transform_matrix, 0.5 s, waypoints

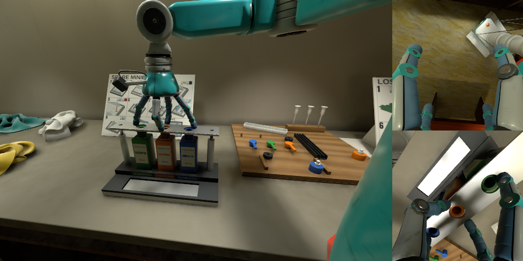R 459 -275 967, 1 -1 -100, 60 -80 1, 34, tips 0 -23 122, 77 0 121, 0 25 122, -76 0 121. L 347 300 1223, 0 0 -100, 0 -100 0, 126, tips 0 73 123, 73 0 123, 0 -73 123, -73 0 123. Base. Head -46 23. Camera 141 -66 1107, 64 -66 -39, -72 -70 0
right matrix: 0.800 0.601 0.006 0.459 0.601 -0.799 -0.009 -0.275 -0.001 0.010 -1.000 0.967; gripper: 0.034; thumb: 0.000 -0.023 0.122; index: 0.077 0.000 0.121; middle: 0.000 0.025 0.122; ring: -0.076 0.000 0.121
left matrix: 1.000 -0.001 -0.003 0.347 -0.001 -1.000 -0.001 0.300 -0.003 0.001 -1.000 1.223; gripper: 0.126; thumb: 0.000 0.073 0.123; index: 0.073 0.000 0.123; middle: 0.000 -0.073 0.123; ring: -0.073 0.000 0.123
base: 0.000 0.000 0.000
head: -0.797 0.404

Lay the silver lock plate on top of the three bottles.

right matrix: 0.800 0.600 -0.009 0.460 0.600 -0.800 -0.023 -0.275 -0.021 0.013 -1.000 0.965; gripper: 0.020; thumb: 0.000 0.001 0.108; index: 0.075 0.000 0.122; middle: 0.000 -0.011 0.098; ring: -0.076 0.000 0.122
left matrix: 1.000 0.000 -0.001 0.347 0.000 -1.000 -0.001 0.300 -0.001 0.001 -1.000 1.224
base: 0.001 0.000 0.001
head: -0.794 0.403
